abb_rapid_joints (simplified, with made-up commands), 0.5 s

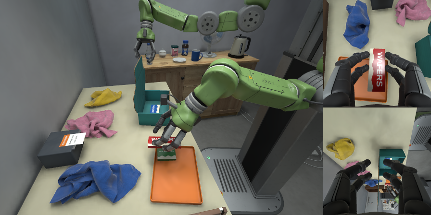R joints 15 7 63 38 153 139 -59, 577 -219 936, 7 42 -90, -100 2 -7, 28, tips 18 -22 147, 18 22 147, -18 22 147, -18 -21 147. L joints 7 -29 29 107 27 -83 108, 483 233 826, 59 2 -81, 2 -100 -1, 34, tips 18 25 146, 18 -25 146, -18 -27 147, -18 27 147. Torso joints 706. Base. Camera 473 572 1179, 2 -82 -57, -100 -2 0
T_ROB_R: MoveAbsJ [14.8,7.5,63.1,37.6,153.2,139.2,-59.2], v10, fine, tool0;
T_ROB_R: g_MoveTo 28.0;
T_ROB_R: Set_thumb [18.4,-22.0,146.7];
T_ROB_R: Set_index [18.4,22.0,146.8];
T_ROB_R: Set_middle [-18.4,22.0,146.8];
T_ROB_R: Set_ring [-18.4,-21.4,146.9];
T_ROB_L: MoveAbsJ [7.0,-29.2,28.6,107.2,27.2,-83.5,108.0], v10, fine, tool0;
T_ROB_L: g_MoveTo 34.1;
T_ROB_L: Set_thumb [18.4,24.9,146.3];
T_ROB_L: Set_index [18.4,-25.2,146.5];
T_ROB_L: Set_middle [-18.4,-26.7,146.8];
T_ROB_L: Set_ring [-18.4,26.6,146.7];
Set_torso [705.8];
Set_base [0.0,0.0,0.0];

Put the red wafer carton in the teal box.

T_ROB_R: Set_thumb [18.4,-21.8,147.4];
T_ROB_R: Set_index [18.4,22.2,147.0];
T_ROB_R: Set_middle [-18.4,22.2,147.0];
T_ROB_R: Set_ring [-18.4,-21.8,147.0];
T_ROB_L: MoveAbsJ [-17.3,-23.7,32.1,100.9,15.6,-88.3,132.5], v300, fine, tool0;
T_ROB_L: g_MoveTo 34.6;
T_ROB_L: Set_thumb [18.4,25.1,146.3];
T_ROB_L: Set_index [18.4,-25.5,146.2];
T_ROB_L: Set_middle [-18.4,-19.3,145.1];
T_ROB_L: Set_ring [-18.4,19.1,145.0];
